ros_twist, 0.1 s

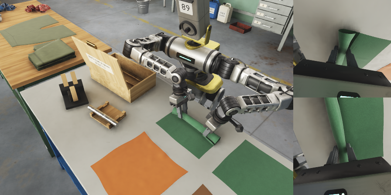R 334 158 23, 3 26 -97, 99 -11 0, 26. L 352 309 24, -3 -26 -97, 99 -12 0, 27. Base. Camera 1009 524 780, -56 -51 -66, -67 74 0

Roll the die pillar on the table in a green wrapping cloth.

right_twist: {linear: {x: 0.012, y: -0.001, z: -0.001}, angular: {x: 0.04, y: 0.60, z: 0.00}}
right_gripper: {position: 0.021}
left_twist: {linear: {x: 0.015, y: -0.003, z: -0.001}, angular: {x: 0.09, y: 0.57, z: 0.00}}
left_gripper: {position: 0.021}
cmd_vel: {linear: {x: 0.000, y: 0.000}, angular: {z: 0.00}}
